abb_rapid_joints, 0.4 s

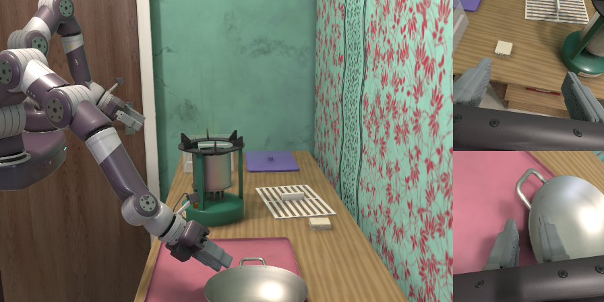R joints 33 43 64 40 106 31 2, 590 -407 81, 76 8 -64, 51 -69 51, 29. L joints 54 -9 44 135 120 49 8, 349 336 270, 82 2 -58, -2 -100 -5, 94. Torso joints 789. Base. Camera 540 -1498 602, 6 97 -24, 100 -7 -2
T_ROB_R: MoveAbsJ [33.4,42.6,63.6,40.1,105.7,30.6,2.0], vmax, fine, tool0;
T_ROB_R: g_MoveTo 29.5;
T_ROB_L: MoveAbsJ [53.8,-8.6,43.6,134.5,120.3,48.8,7.6], vmax, fine, tool0;
T_ROB_L: g_MoveTo 94.0;
Set_torso [788.7];
Set_base [0.0,0.0,0.0];

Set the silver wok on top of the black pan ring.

T_ROB_R: MoveAbsJ [34.1,51.6,58.5,35.7,104.0,30.8,3.3], vmax, fine, tool0;
T_ROB_L: MoveAbsJ [53.9,-8.6,43.6,134.5,120.3,48.9,7.5], vmax, fine, tool0;
Set_base [0.0,-0.2,0.0];
